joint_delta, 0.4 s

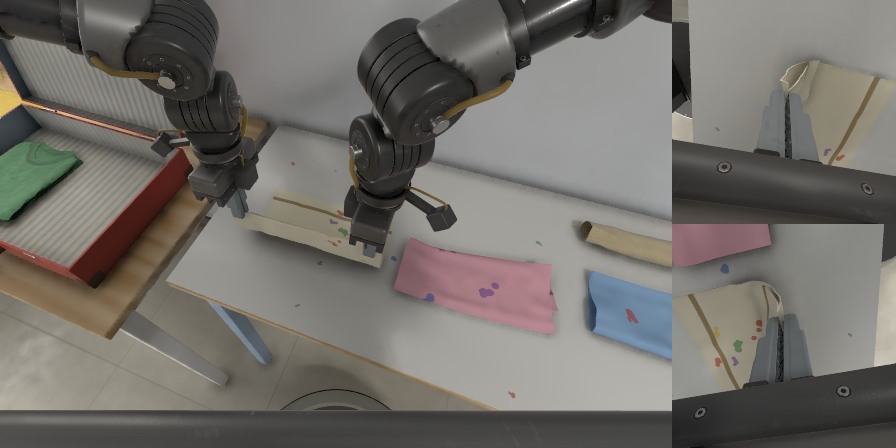R joints 114 6 -113 121 -59 12 133, 391 -56 117, -5 2 -100, -94 33 5, 2. L joints 112 22 -117 113 -66 14 69, 469 169 116, -5 2 -100, 94 -34 -5, 2. Torso joints 643. Base. Head 0 55. Camera 122 0 568, 57 0 -82, 0 -100 0

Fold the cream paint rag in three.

R493518490478501508461501 L492482498457499515476501 B500500500
